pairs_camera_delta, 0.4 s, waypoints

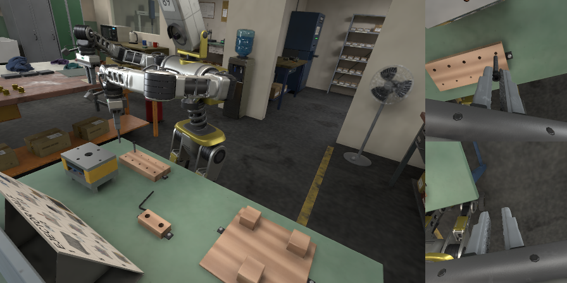R -573 -287 1057, -8 88 47, -82 -33 47, 17. L -388 -66 906, -9 88 47, -46 -46 76, 12. Base. Camera 590, 9 -88 -47

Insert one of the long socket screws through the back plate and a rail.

R: position x=+0 y=+0 z=+0 | L: position x=-96 y=-13 z=-98 rotation rx=+2.6 ry=-23.7 rz=-12.8 grip=-12 | base forward=+0 left=+0 turn_left=+0.0
